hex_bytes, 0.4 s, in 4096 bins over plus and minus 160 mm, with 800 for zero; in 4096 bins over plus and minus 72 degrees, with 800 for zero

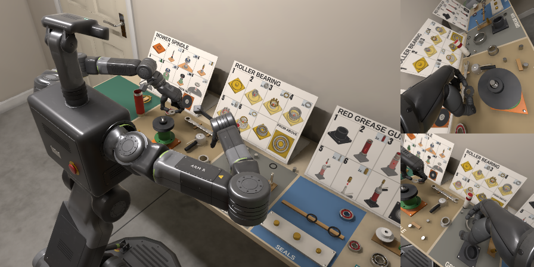R 55 851 948, -29 94 18, 53 0 85, 19, tips 15 23 124, 15 71 125, 6 43 74, -10 40 66, -22 39 60. L -120 929 1220, 1 100 0, -97 1 24, 18, tips 17 -21 107, 18 -62 108, 6 -45 63, -10 -43 56, -22 -42 51. Base. Camera 1054, 0 65 76, 100 0 0

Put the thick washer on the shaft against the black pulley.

8017FB7FF800800800CDC800800800800800800800800800800800800800800800A5F8DE6C28017FC70CF8E800800800800800800800800800800800800800800800800800800
